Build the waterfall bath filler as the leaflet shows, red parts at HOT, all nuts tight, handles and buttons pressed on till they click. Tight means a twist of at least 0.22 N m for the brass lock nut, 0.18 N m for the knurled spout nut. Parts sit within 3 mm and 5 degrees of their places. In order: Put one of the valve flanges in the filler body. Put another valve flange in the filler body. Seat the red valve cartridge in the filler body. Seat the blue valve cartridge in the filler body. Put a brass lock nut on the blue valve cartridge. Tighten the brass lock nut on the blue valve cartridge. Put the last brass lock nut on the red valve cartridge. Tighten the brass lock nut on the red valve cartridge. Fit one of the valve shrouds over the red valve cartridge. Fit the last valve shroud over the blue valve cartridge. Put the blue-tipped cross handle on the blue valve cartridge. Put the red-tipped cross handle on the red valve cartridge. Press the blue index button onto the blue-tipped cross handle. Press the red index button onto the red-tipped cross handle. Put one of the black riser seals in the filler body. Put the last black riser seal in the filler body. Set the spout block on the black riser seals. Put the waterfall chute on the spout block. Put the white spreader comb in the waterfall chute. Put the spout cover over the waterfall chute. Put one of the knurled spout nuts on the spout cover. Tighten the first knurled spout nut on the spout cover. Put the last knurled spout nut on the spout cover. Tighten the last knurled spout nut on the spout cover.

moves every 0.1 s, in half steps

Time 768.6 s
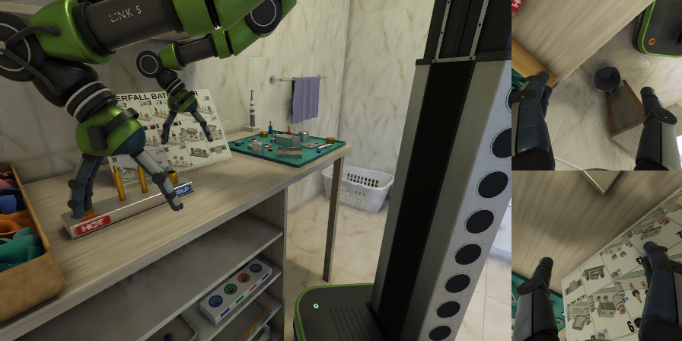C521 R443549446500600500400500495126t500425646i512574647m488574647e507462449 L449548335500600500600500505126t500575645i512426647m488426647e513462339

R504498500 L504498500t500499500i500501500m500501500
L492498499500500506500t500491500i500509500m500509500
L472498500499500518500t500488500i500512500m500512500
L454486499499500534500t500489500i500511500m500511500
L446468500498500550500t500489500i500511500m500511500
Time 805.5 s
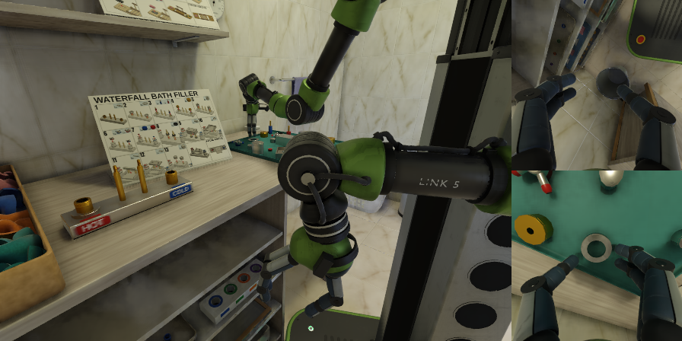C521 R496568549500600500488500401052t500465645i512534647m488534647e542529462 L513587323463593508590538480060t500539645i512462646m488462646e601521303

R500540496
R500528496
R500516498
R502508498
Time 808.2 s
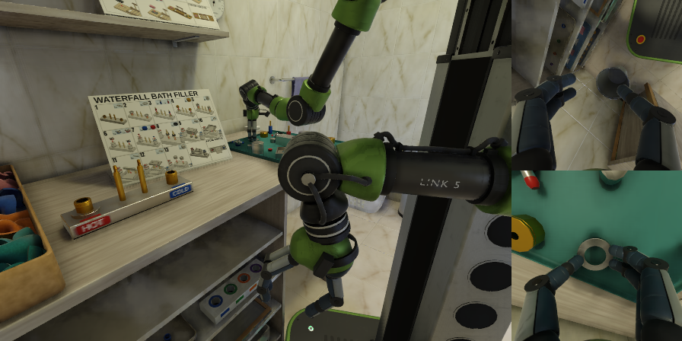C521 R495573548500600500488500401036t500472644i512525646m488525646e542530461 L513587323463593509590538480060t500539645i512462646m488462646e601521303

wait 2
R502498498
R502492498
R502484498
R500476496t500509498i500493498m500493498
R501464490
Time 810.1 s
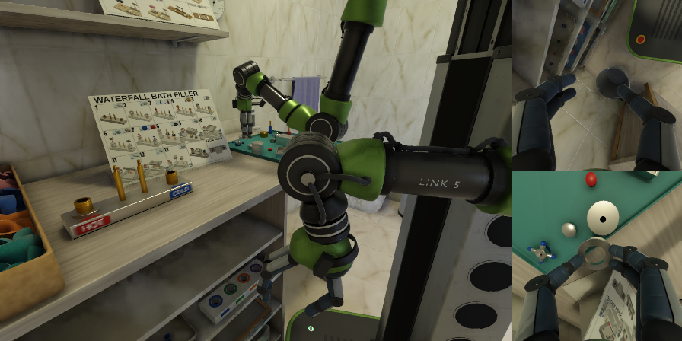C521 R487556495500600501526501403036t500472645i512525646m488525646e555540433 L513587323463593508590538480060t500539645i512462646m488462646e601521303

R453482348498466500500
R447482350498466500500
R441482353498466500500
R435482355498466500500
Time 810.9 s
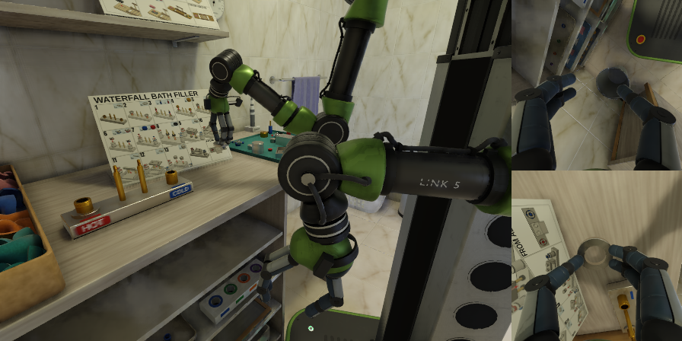C521 R468550448500600501560501420036t500472645i512525646m488525646e551540425 L513587323463593509590538480060t500539645i512462646m488462646e601521303

R408482369498466502500
R403484370498466502500
R401486374498466502500
R403492378498466500500
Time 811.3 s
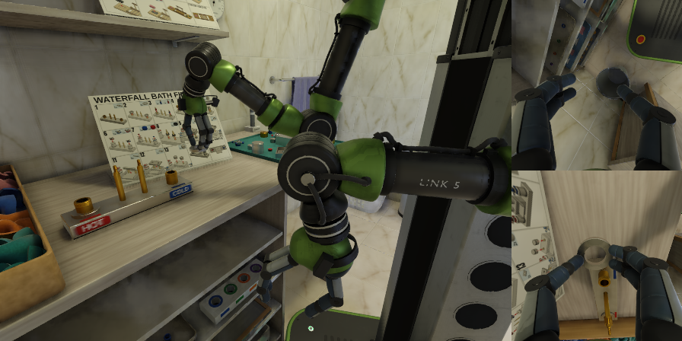C521 R453548427500600501574500433036t500472645i512525646m488525646e540537421 L513587323463593509590538480060t500539645i512462646m488462646e601521303

R408504387498468500500
R425522408498474500500
R445538434498482502500
R469542462
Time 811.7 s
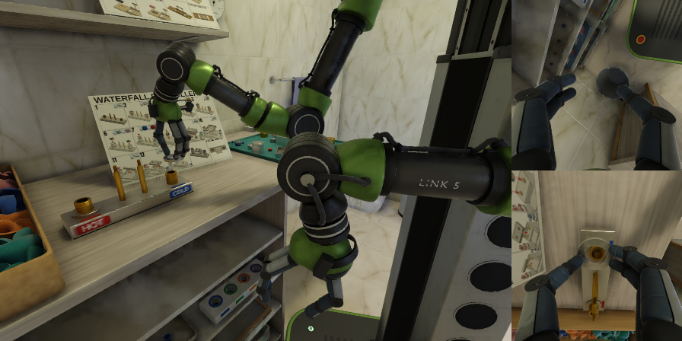C521 R441551411501600500583499445036t500472645i512525646m488525646e531533416 L513587323464593509590537480060t500539645i512462646m488462646e601521303

R485538481498494502500
R496526494
hold
R502506500
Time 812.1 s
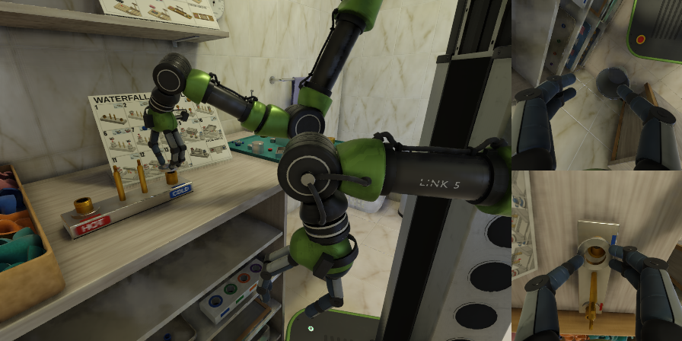C521 R439556409501600500585499447036t500472645i512525646m488525646e531534416 L513587323463593509590538480060t500539645i512462646m488462646e601521303

hold
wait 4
R502500502
hold
hold
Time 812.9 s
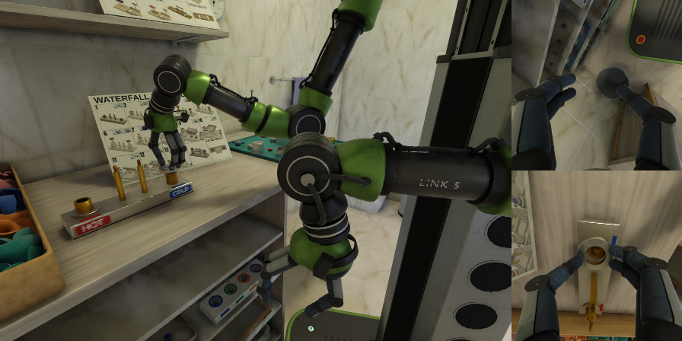C521 R439556409500600500585499447036t500472645i512525646m488525646e531534416 L513587323463593509590538480060t500539645i512462646m488462646e601521303

R504498502
hold
hold
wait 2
R502502498
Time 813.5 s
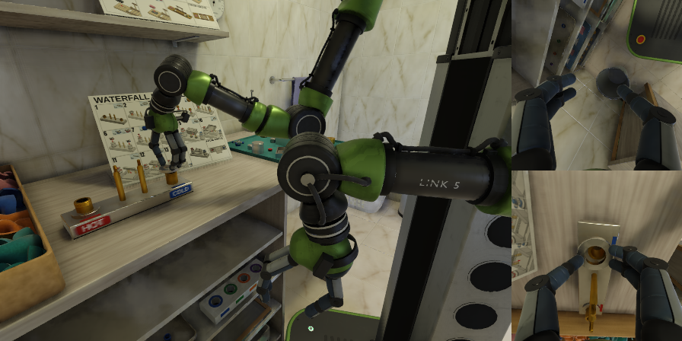C521 R439556409500600500585499447036t500472645i512525646m488525646e532534416 L513587323463593509590538480060t500539645i512462646m488462646e601521303

R504504498498500502500
R504508498
R504510498
R504512500
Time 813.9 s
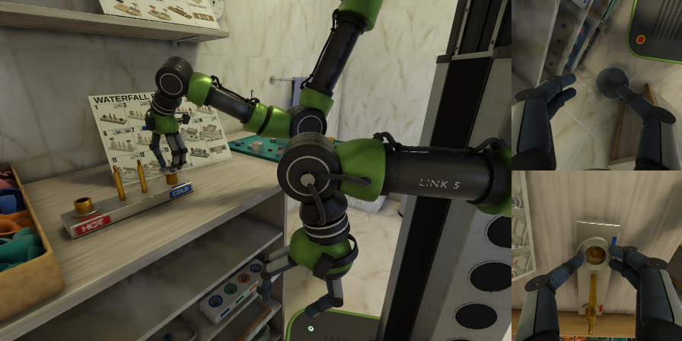C521 R439558409500600499585500447036t500472645i512525646m488525646e533534416 L513587323463593509590538480060t500539645i512462646m488462646e601521303

R504514500
R502514500
R502514500
R502514500
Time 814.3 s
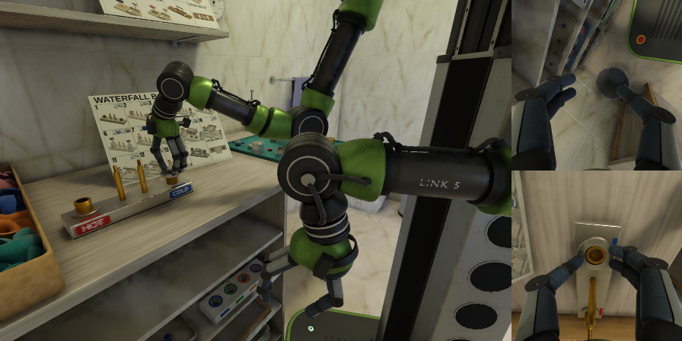C521 R439560409500600499585499447036t500472645i512525646m488525646e533535416 L513587323463593509590538480060t500539645i512462646m488462646e601521303

R502514500
R502514500
R502514500
R502514500
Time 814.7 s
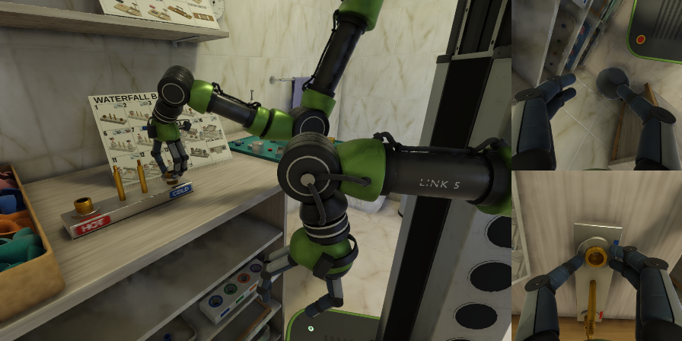C521 R439563409500600499585499447036t500472645i512525646m488525646e534535417 L513587323463593509590538480060t500539645i512462646m488462646e601521303

R502514500
R502512500
R502512500
R502512500
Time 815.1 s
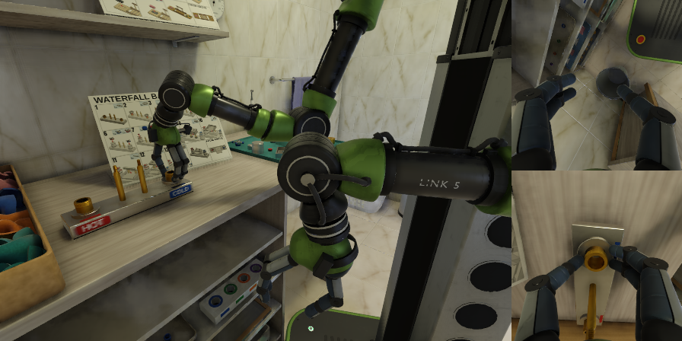C521 R439565409500600499585499447036t500472645i512525646m488525646e535535417 L513587323463593509590538480060t500539645i512462646m488462646e601521303

R502514500
R502512500
R502498500
hold
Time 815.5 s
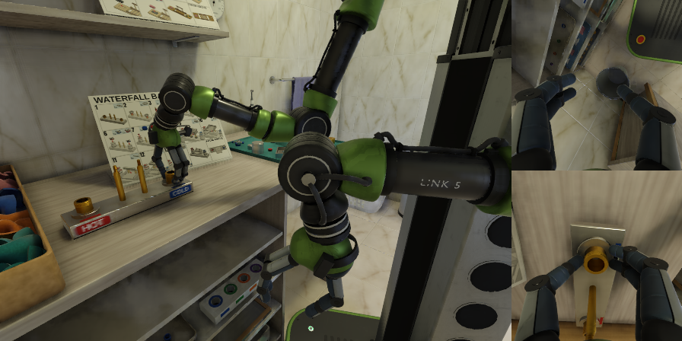C521 R439566409500600499585500447036t500472645i512525646m488525646e535535417 L513587323463593509590538480060t500539645i512462646m488462646e601521303

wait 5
Rt500512496i500491497m500490497
Rt500505499i500498499m500498499
Rt500497500i500505500m500505500
Rt500494501i500507501m500507500
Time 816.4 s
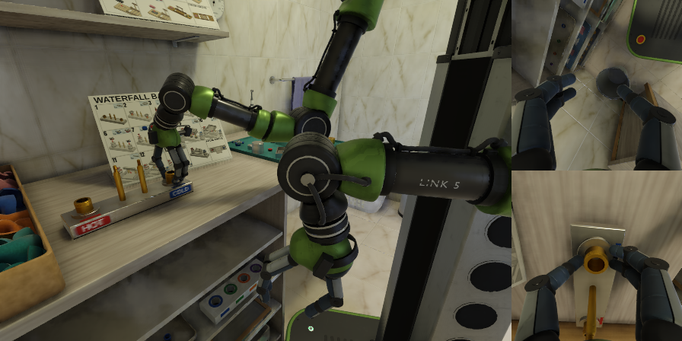C521 R439566409500600499585499447036t500473644i512526646m488526646e535535417 L513587323463593509590538480060t500539645i512462646m488462646e601521303

Rt500493501i500507501m500508500
Rt500494501m500504500
Rt500498500i500501500
hold
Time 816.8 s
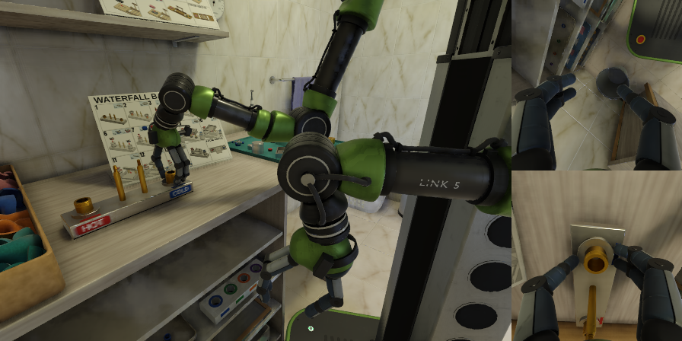C521 R439566409500600499585499447049t500466645i512532647m488532646e535535417 L513587323463593509590538480060t500539645i512462646m488462646e601521303

Rt500501500
R502496500
R506484504500502500500
R509466511500504500500
R526454534500512500500
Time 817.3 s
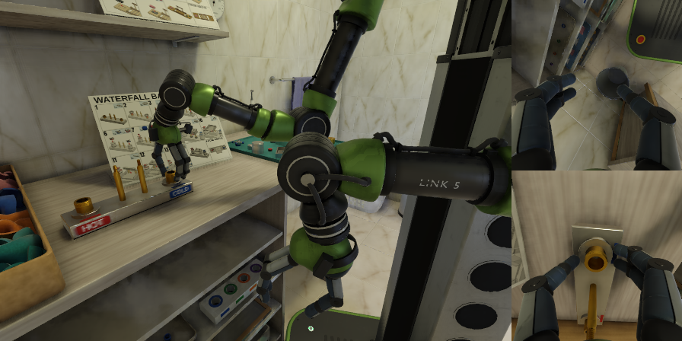C521 R440563410500600499584499446049t500466645i512532647m488532646e535535417 L513587323463593509590538480060t500539645i512462646m488462646e601521303

R549454566500520498500
R573462596498528498500
R588472615498534498500
R595480623500538498500
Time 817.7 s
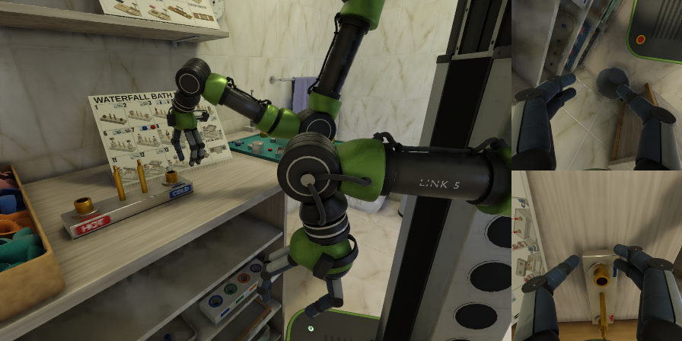C521 R450557425500600498575498434049t500466645i512532647m488532646e540537421 L513587323463593509590538480060t500539645i512462646m488462646e601521303

R597484626500540498500
R599486626500540498500
R599486628500540498500
R599488628500540498500
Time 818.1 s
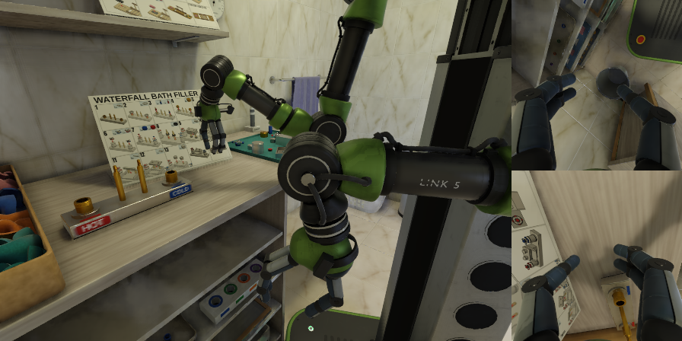C521 R465555445500600497559498419049t500466645i512532647m488532646e550540425 L513587323463593509590538480060t500539645i512462646m488462646e601521303

R599488628500540498500
R597488628500540498500
R599488628500540498500
R597488628500540498500
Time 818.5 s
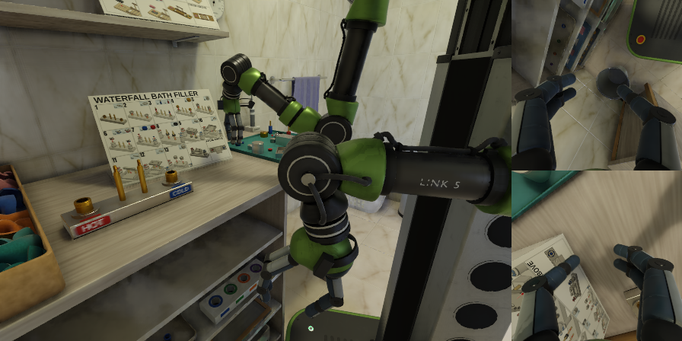C521 R480553466500600496539497408049t500466645i512532647m488532646e557541427 L513587323463593509590538480060t500539645i512462646m488462646e601521303

R599488628500540498500
R597488630500540498500
R599486630500540498500
R597486630500540498500
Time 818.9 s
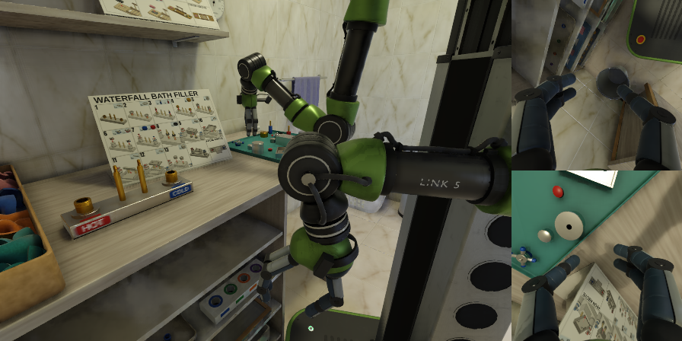C521 R495551487499600495518496402049t500467645i512532647m488532646e558541430 L513587323463593509590538480060t500539645i512462646m488462646e601521303

R599488628500538498500
R599488628500538498500
R599488630500540498500
R597486630500540498500
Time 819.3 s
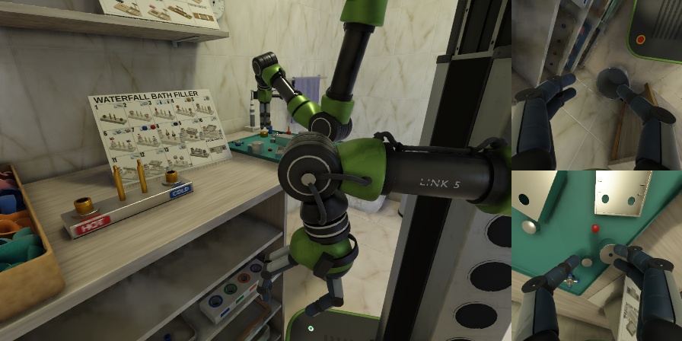C521 R510550508499600494496494400049t500467645i512532647m488532646e557540436 L513587323463593509590538480060t500539645i512462646m488462646e601521303

R597486630500540498500
R597486630500540498500
R599488630500540498500
R597490628500538498500
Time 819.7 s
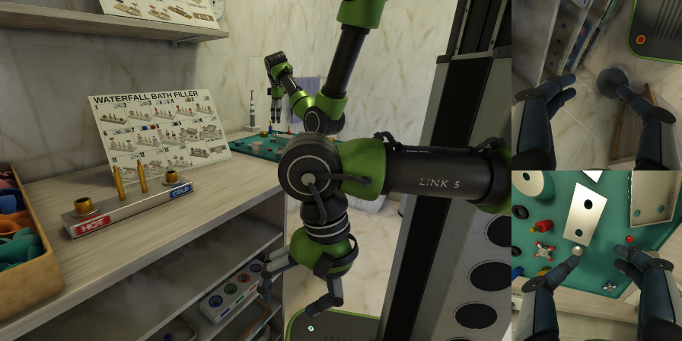C521 R525548529498600494474493404049t500467645i512532647m488532646e555537448 L513587323463593509590538480060t500539645i512462646m488462646e601521303

R593494623500538498500
R582502608500534498500
R570512589502528500500
R548522562502520500500
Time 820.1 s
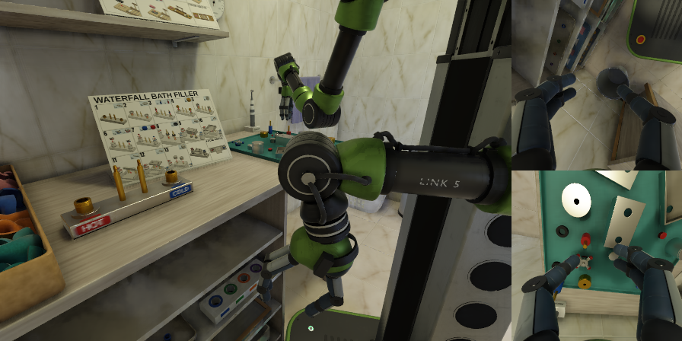C521 R538549546497600494458493410049t500467645i512532647m488532646e555533461 L513587323463593509590538480060t500539645i512462646m488462646e601521303

R528526534
R511524513
R504516502
hold
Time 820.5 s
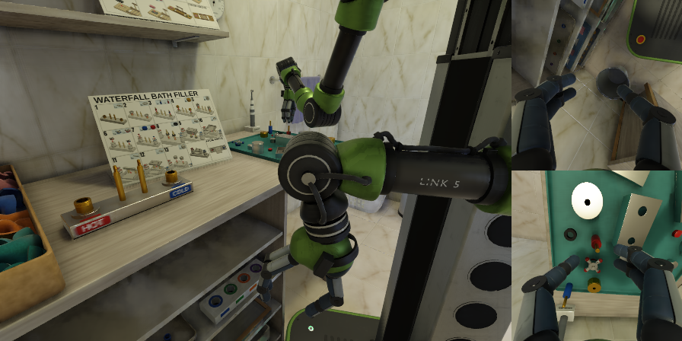C521 R540552549497600494454493411049t500467645i512532647m488532646e556532463 L513587323463593509590538480060t500539645i512462646m488462646e601521303

hold
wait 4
R500498496
R498498494
hold
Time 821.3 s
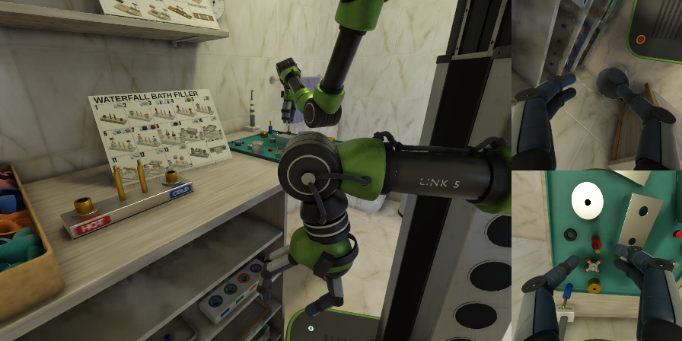C521 R540553549497600494454494411049t500467645i512532647m488532646e556533462 L513587323463593508590538480060t500539645i512462646m488462646e601521303

hold
hold
R500500498t500501500i500499500
R500510496t500509500i500491500m500491500
R500524496t500502500i500498500m500498500
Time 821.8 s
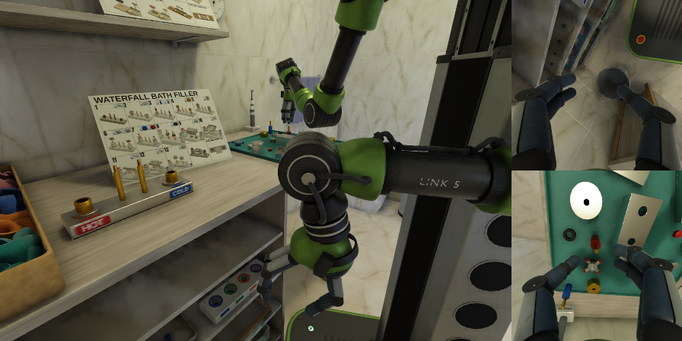C521 R540553549497600494455494411045t500469645i512530647m488531646e556533462 L513587323463593508590538480060t500539645i512462646m488462646e601521303

R500544496t500508498i500494499m500494499
R500556496t500505500i500495500m500496500
R500558498t500504500
R500550496t500502501m500497501
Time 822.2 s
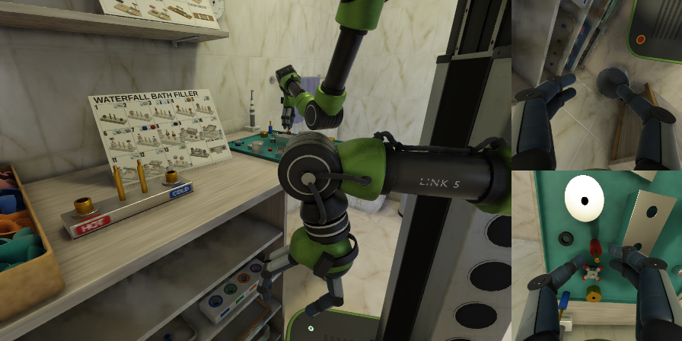C521 R540561549497600494455493411032t500476645i512524647m488525646e557534459 L513587323463593508590538480060t500539645i512462646m488462646e601521303

R500536498t500503499i500497499m500498500
R500522498t500510497i500492498m500492498
Rt500502500i500498500m500498500
Rt500505499i500495499m500495499
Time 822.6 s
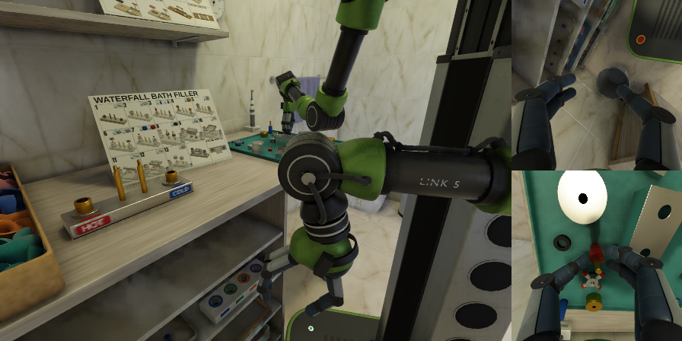C521 R539566549497600494454494411020t500482643i512518645m488520645e558535457 L513587323463593508590538480060t500539645i512462646m488462646e601521303

Rt500495502i500504501m500503501
Rm500502501
Ri500504501
hold
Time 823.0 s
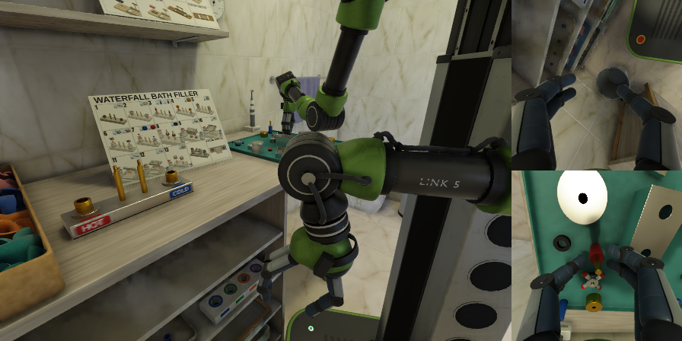C521 R540566549497600494454494411027t500477645i512522646m488521647e558535457 L513587323463593508590538480060t500539645i512462646m488462646e601521303

Rt500505500i500496500m500495500
Rt500505500
Rt500505500i500495500m500495500
Rt500505500i500495500m500495500
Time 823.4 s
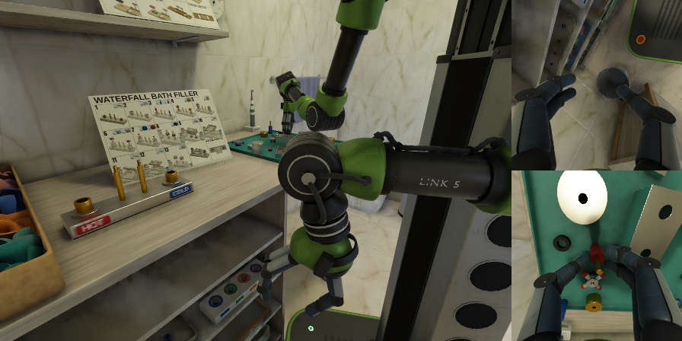C521 R540566549497600494454494411018t500482645i512517646m488517647e558535457 L513587323463593508590538480060t500539645i512462646m488462646e601521303

Rt500505500i500496500m500495500
Rt500502500i500495500m500495500
Rt500499500i500495500m500500499
Rt500505498i500498499m500497498
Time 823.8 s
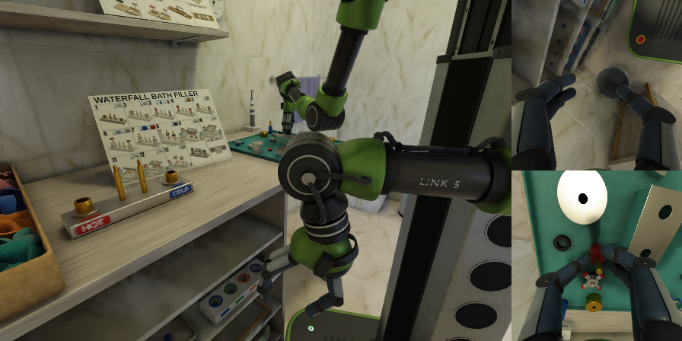C521 R540566549497600494454494411014t500483646i512513647m488515647e558535457 L513587323463593508590538480060t500539645i512462646m488462646e601521303

Rt500512495i500495497m500493497
Rt500514494i500494497m500491497
Rt500512495i500493497
Rt500510496i500492497m500490497
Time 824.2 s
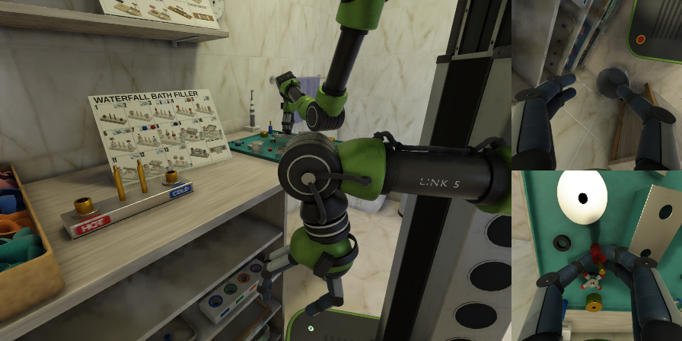C521 R540566549497600494454494411011t500486644i512514646m488515646e558535457 L513587323463593508590538480060t500539645i512462646m488462646e601521303

R500496498
R500494498
R500488498
R500482498
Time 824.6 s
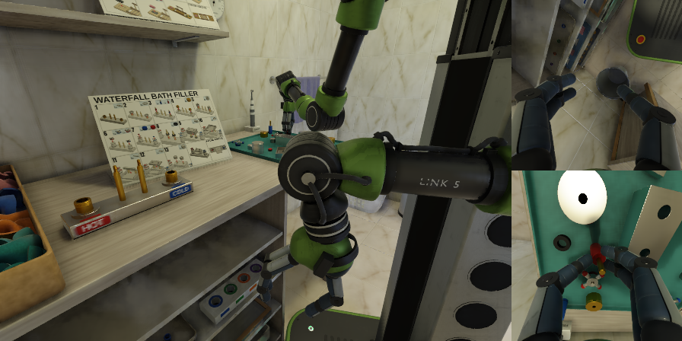C521 R539566549497600494454494411011t500486644i512514646m488514647e558535457 L513587323463593508590538480060t500539645i512462646m488462646e601521303

R500472496500498498500
R498456494
R487438483500494500500
R472420466500490500500
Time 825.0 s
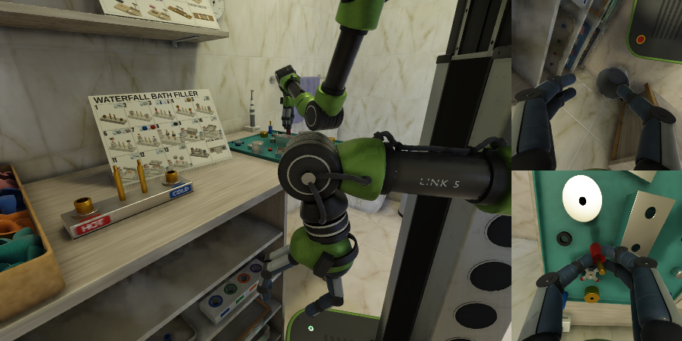C521 R539559547498600494456494410011t500486644i512514646m488514647e557534458 L513587323463593508590538480060t500539645i512462646m488462646e601521303

R452416438500482500500
R430424411500474500500
R414442389500466500500t500511496i500490496m500489496
R405458377500462500500t500513495i500489496m500488495
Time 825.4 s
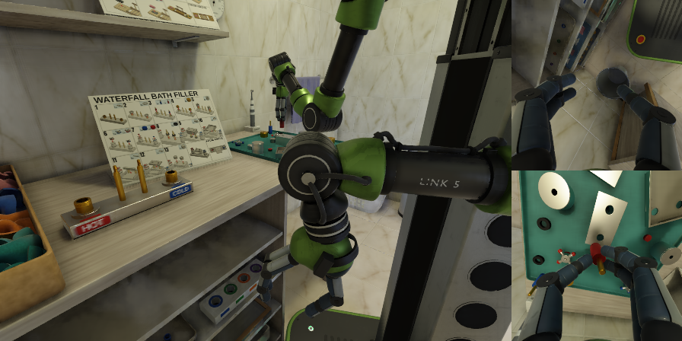C521 R528547534499600495470495405011t500486645i512514646m488514647e555535454 L513587323463593508590538480060t500539645i512462646m488462646e601521303

R401472370498460500500t500514494i500488495m500487495
R400478368498460500500
R398482368498460502500
R398482368498460502500
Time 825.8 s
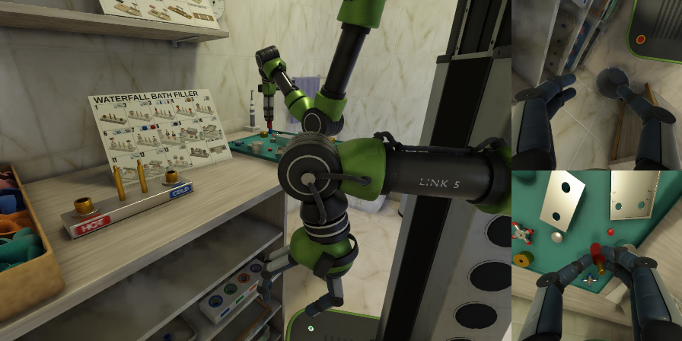C521 R512544513500600495491495401011t500486645i512514646m488514646e553538445 L513587323463593508590538480060t500539645i512462646m488462646e601521303

R398484368498460502500
R398482368498458500500
R398484368498458500500
R398482368498458500500
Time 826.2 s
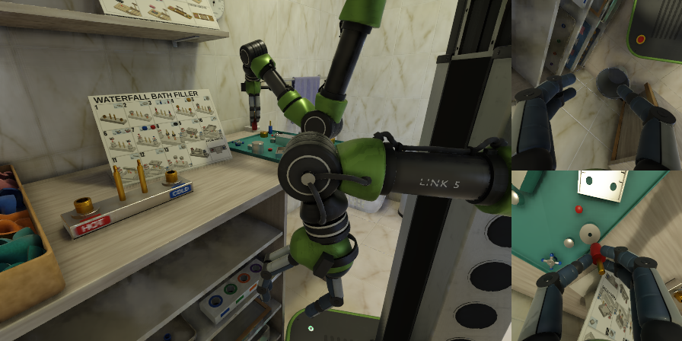C521 R496541492502600495514495401011t500486645i512514646m488514646e551539438 L513587323463593508590538480060t500539645i512462646m488462646e601521303

R398484368498460502500
R398482368498460502500
R398482368498460502500
R398482368498460502500
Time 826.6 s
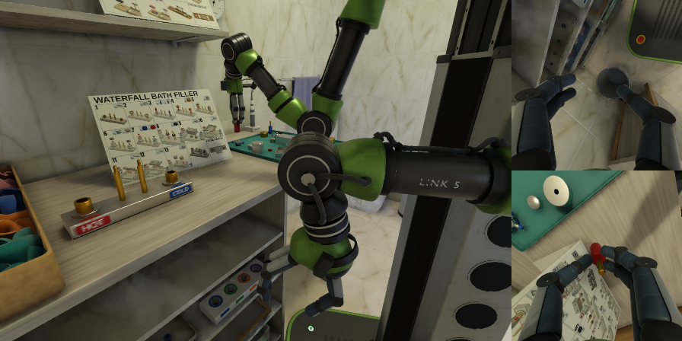C521 R480538471503600495535495407011t500486645i512514646m488514646e546538433 L513587323463593508590538480060t500539645i512462646m488462646e601521303

R398484368498460502500
R398484368498460500500
R398484368498460500500
R396482368498460500500
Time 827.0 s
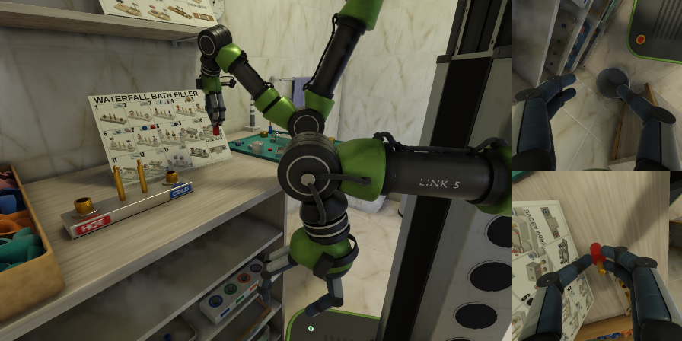C521 R464536450504600496555494417011t500486645i512514646m488514646e537536429 L513587323463593508590538480060t500539645i512462646m488462646e601521303

R396482368498458502500
R398482368498458502500
R397482370498460502500
R397482370498460502500
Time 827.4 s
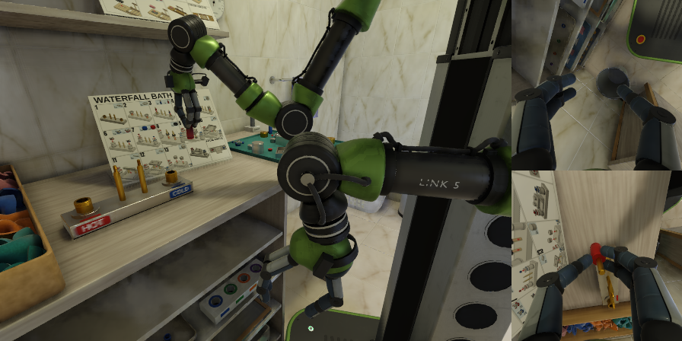C521 R448533429505600496572494431011t500486645i512514646m488514646e526531422 L513587323463593509590538480060t500539645i512462646m488462646e601521303

R398482368498460502500
R398482368498460502500
R400482368498460502500
R399482370498460502500
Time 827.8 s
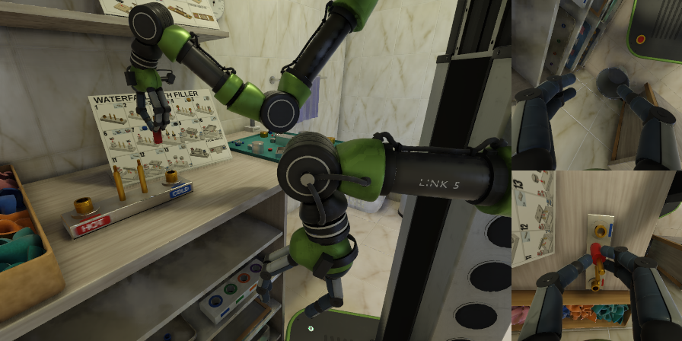C521 R431530407506600497586493449011t500486645i512514646m488514646e514524414 L513587323463593509590538480060t500539645i512462646m488462646e601521303

R399482370498460502500
R397482370498458502500
R397490370500458502500
R399504370500460502500
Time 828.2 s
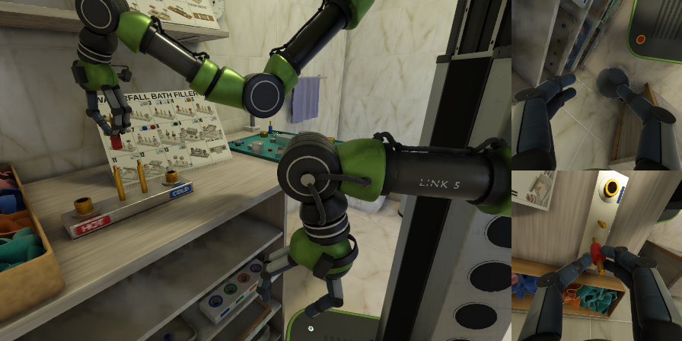C521 R415528387507600499595493469011t500486645i512514646m488514646e503513405 L513587323463593509590538480060t500539645i512462646m488462646e601521303

R409532381498464502500
R423564400498470502500
R443586426498476502500
R465594455
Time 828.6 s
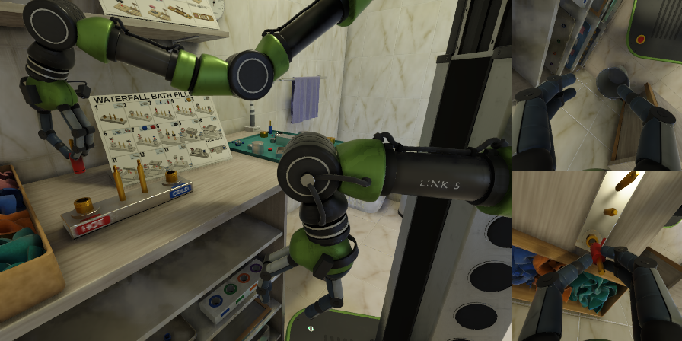C521 R403538370508600500599492486011t500486645i512514646m488514646e496502397 L513587323463593509590538480060t500539645i512462646m488462646e601521303

R484584477498492504500
R494566494
R500544500
R500526502
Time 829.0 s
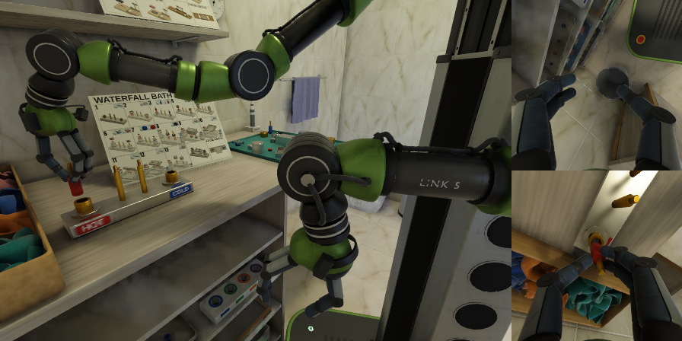C521 R402548368507600499599493488011t500486645i512514646m488514646e496502397 L513587323463593509590538480060t500539645i512462646m488462646e601521303

hold
hold
hold
hold
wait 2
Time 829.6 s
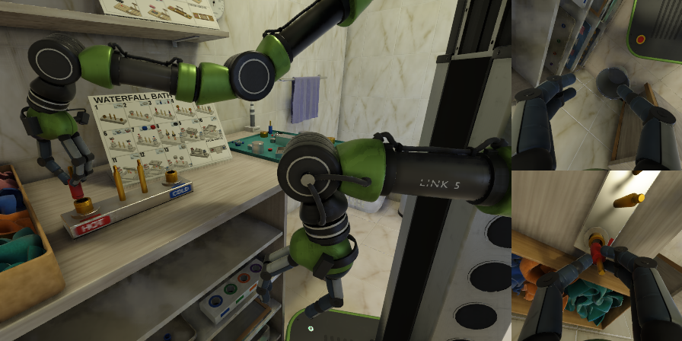C521 R402550368506600499599494488011t500486645i512514646m488514646e496502397 L513587323463593509590538480060t500539645i512462646m488462646e601521303

R504498502
R506498504
hold
hold
hold
